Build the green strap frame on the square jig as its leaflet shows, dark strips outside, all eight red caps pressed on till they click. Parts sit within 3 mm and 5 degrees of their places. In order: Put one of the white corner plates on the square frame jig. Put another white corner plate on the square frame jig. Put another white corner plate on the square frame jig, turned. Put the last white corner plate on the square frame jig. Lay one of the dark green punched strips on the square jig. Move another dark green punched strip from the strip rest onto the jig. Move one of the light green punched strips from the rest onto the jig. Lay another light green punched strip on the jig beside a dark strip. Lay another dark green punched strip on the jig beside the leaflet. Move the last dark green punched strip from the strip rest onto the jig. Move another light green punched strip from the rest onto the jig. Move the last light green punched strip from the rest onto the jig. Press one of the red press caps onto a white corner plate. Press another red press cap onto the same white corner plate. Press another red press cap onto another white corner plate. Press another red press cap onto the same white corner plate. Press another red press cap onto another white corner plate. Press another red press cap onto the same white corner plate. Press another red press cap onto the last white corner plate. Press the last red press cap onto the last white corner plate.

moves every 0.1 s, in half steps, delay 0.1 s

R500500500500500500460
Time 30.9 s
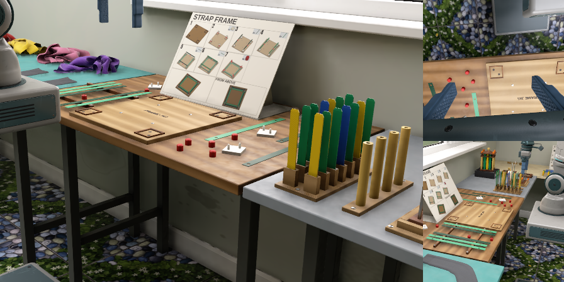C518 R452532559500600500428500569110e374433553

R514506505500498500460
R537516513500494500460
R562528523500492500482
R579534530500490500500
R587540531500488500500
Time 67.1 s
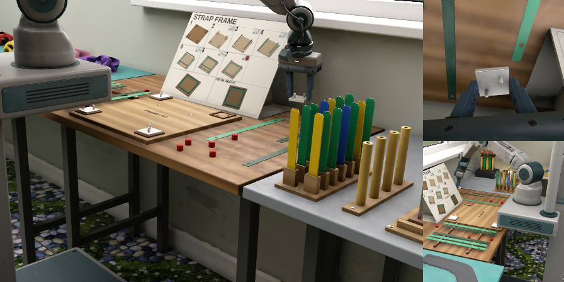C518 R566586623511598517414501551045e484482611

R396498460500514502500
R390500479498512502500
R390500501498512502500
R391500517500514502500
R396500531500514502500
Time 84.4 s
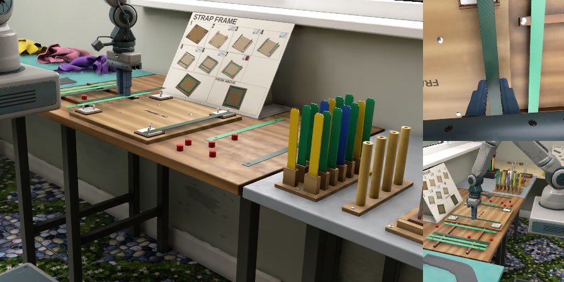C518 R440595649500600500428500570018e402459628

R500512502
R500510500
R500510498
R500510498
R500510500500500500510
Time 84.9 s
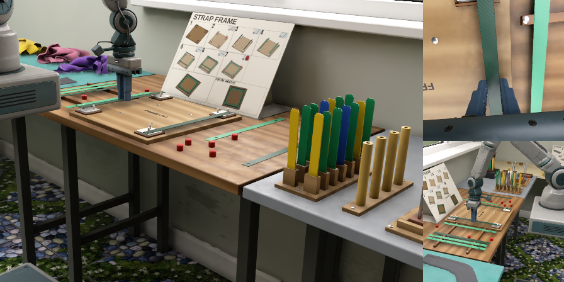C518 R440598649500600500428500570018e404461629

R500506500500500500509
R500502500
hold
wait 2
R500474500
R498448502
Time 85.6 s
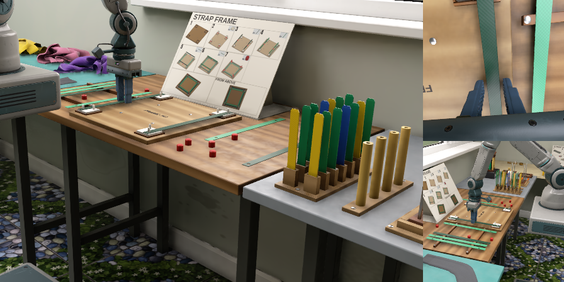C518 R440599649500600500428500570027e405462630

R487426513
R474418524500500500503
R461424537
R453438544
R457460544
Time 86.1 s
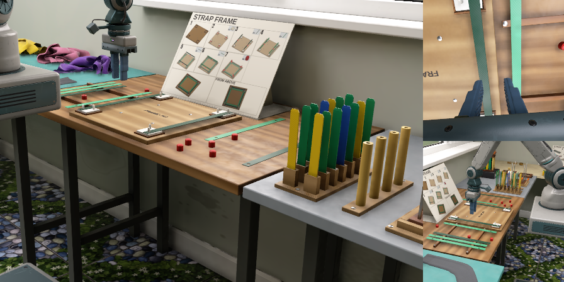C518 R435581654500600500428500570030e392451624

R465480535
R481492518
R494498504
R500500500
hold
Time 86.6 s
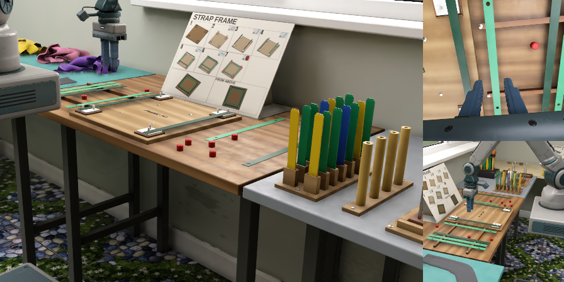C518 R428575661500600500428500570030e385449623

R500504500
R500524500
R500550500
R502574500e517542541
R502586500e524552546
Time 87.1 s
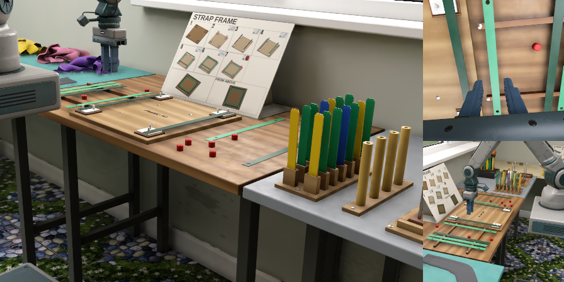C518 R428580661500600500428500570030e386452626

R500582500e527550538
R500566500e526540528
R500544500e519528516
R500528500e513516509
Re506508503
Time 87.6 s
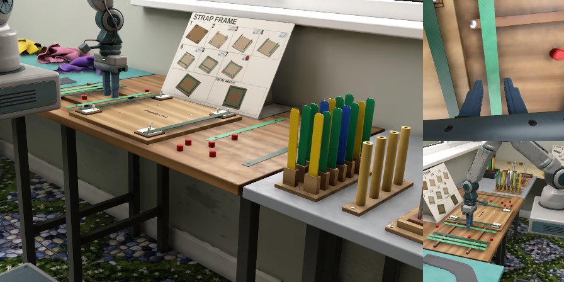C518 R428599661500600500428500570030e393464635

R500502500
hold
R500500500500500498470
hold
hold
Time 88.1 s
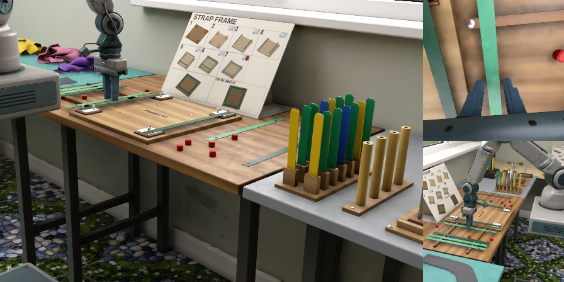C518 R428601661501600500428500570019e393465636

hold
hold
hold
R502474498
R505448494
R524436476
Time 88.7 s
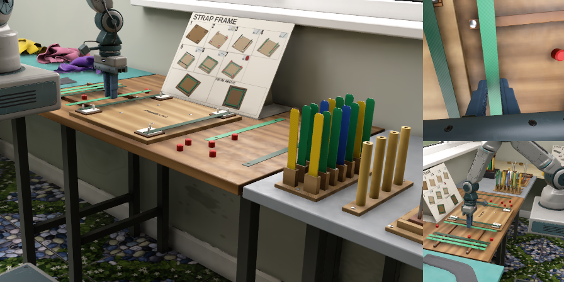C518 R428597661501600500428501570018e392464635

R545444458
R561470443
R563500439
R550524452
R532532471
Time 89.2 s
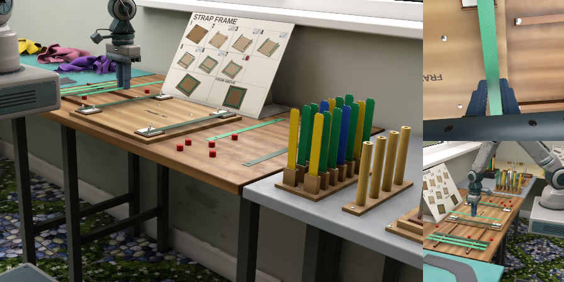C518 R441589648501600500428501570018e399455626

R515522487
hold
hold
hold
R502508500
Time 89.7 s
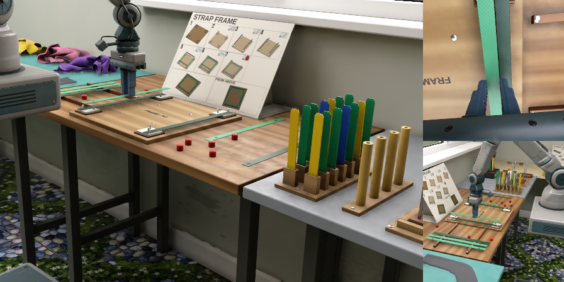C518 R444593645501600500428501570018e404458626

R502518500
R500520500
R498514500
R498512500
R500512500502500500510
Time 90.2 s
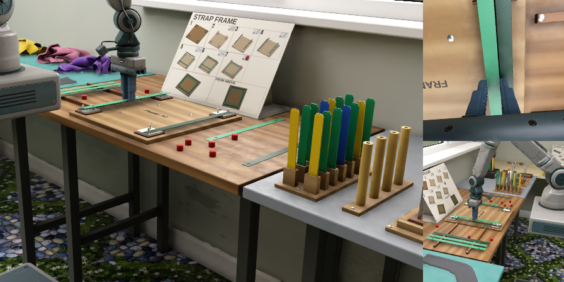C518 R444597645501600500428501570018e406460627

R502508500500500500509
hold
hold
hold
hold
R500474498
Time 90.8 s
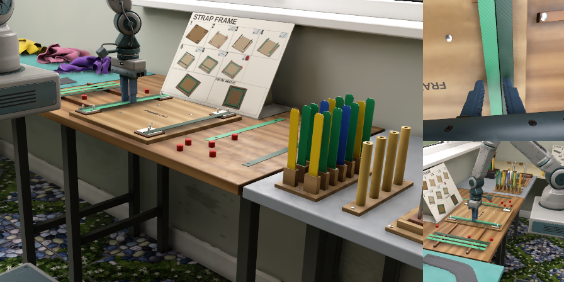C518 R444598645501600500428501570027e407461628

R508448495
R533434485
R560438471500500500497
R581452461
R593468456e542498474
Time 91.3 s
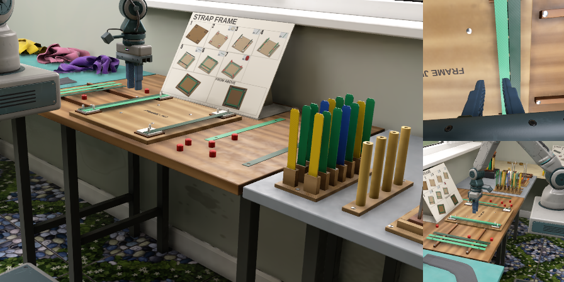C518 R451586642501600500428501570024e406454621

R597480454e549508480
R597486454e553512482
R598488452e556518479
R598490452e556522479
R598492452
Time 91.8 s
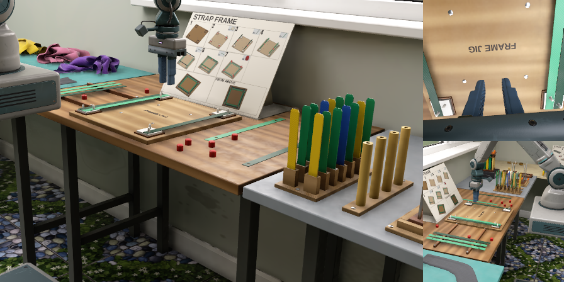C518 R476580629501600500428501570024e419456615

R599492454
R599496454
R597496454
R596496452500500500500
R598498452
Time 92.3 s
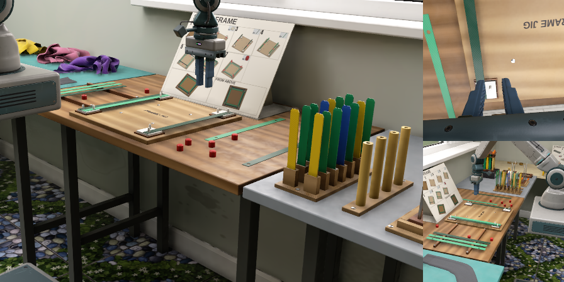C518 R503578616501600500428501570024e435464608

R597500454
R591500456e552552476
R573498464
R554500473
R531500485
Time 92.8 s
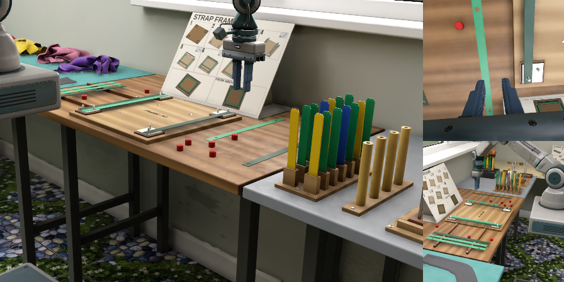C518 R527578604500600500428500570024e449476601

hold
hold
hold
R500524500
R500550502
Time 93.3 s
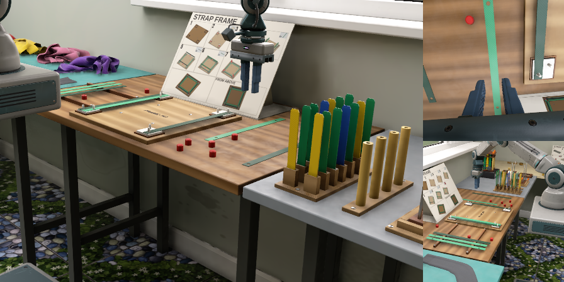C518 R531578602501600500428501570024e452479599

R500576502
R500586500
R500582498
R500566500
R500546500
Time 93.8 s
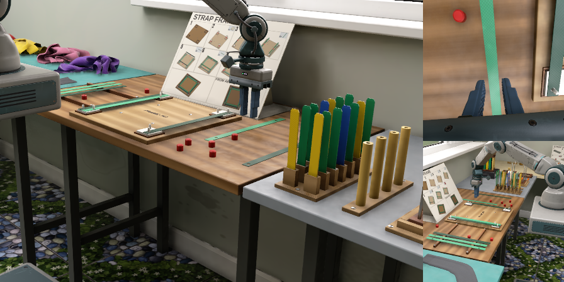C518 R531597602500600500428501570024e456490599

R500528500
R500512500
hold
hold
R500500500500500500476
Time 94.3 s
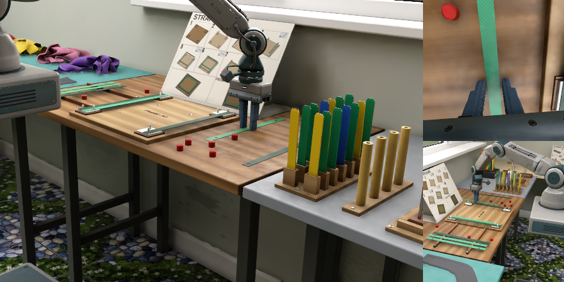C518 R531604602501600500428501570024e458495599

hold
hold
hold
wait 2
R500476500
R496450496
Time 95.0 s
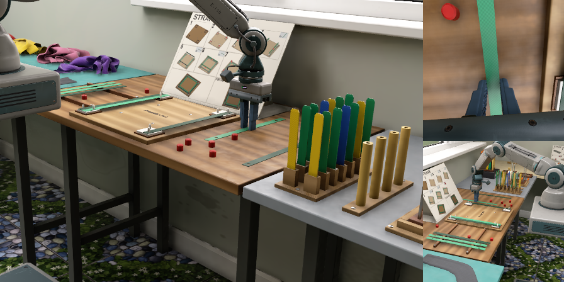C518 R531603602501600500428501570018e458495599

R484430479
R470430456e473428490
R451450440
R432472435
R417488445
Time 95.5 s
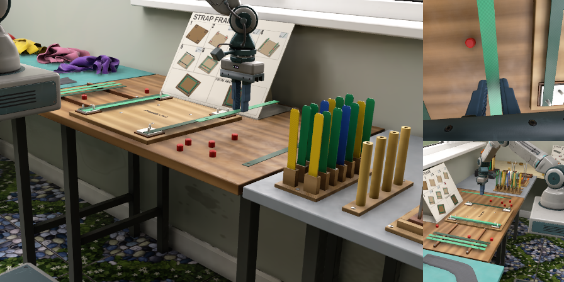C518 R522588593501600500428501570018e452479597

R407498466
R404504500
R408508530
R418512551
R433516560
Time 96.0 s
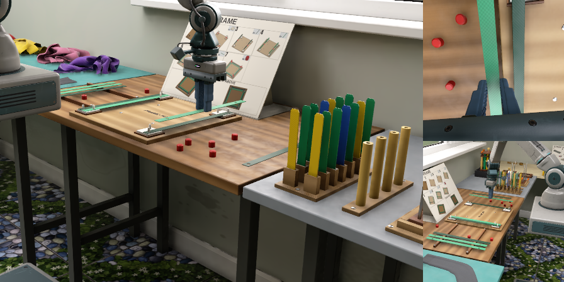C518 R498589591501600500428501570018e442463595

R452520552e479500538
R467522539
R484514521
hold
hold
